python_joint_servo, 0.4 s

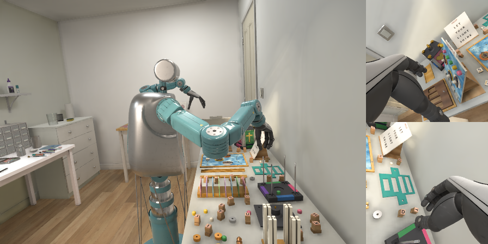R joints 48 67 -32 118 68 -74 21, 483 -309 192, -3 2 -100, 94 34 -2, 22, tips 15 28 124, 21 65 125, 4 66 125. L joints 61 113 -33 129 105 -62 17, 360 400 333, 0 0 -100, -99 17 0, 96, tips 15 12 123, 21 -106 124, 4 -106 125. Torso joints 296. Base. Camera -67 -1191 507, 19 97 -17, 98 -21 -8
right.servo_j([0.839, 1.165, -0.550, 2.060, 1.187, -1.287, 0.365])
right.gripper.move(0.022)
right.move_thumb(0.015, 0.028, 0.124)
right.move_index(0.021, 0.065, 0.125)
right.move_middle(0.004, 0.066, 0.125)
left.servo_j([1.058, 1.975, -0.567, 2.250, 1.835, -1.090, 0.291])
left.gripper.move(0.096)
left.move_thumb(0.015, 0.012, 0.123)
left.move_index(0.021, -0.106, 0.124)
left.move_middle(0.004, -0.106, 0.125)
torso.move(0.296)
base.move(0.000, 0.000, 0.000)

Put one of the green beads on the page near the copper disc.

right.servo_j([0.816, 1.243, -0.479, 1.846, 1.568, -1.249, -0.218])
right.gripper.move(0.023)
right.move_index(0.021, 0.066, 0.125)
left.servo_j([1.057, 1.975, -0.566, 2.250, 1.834, -1.091, 0.292])
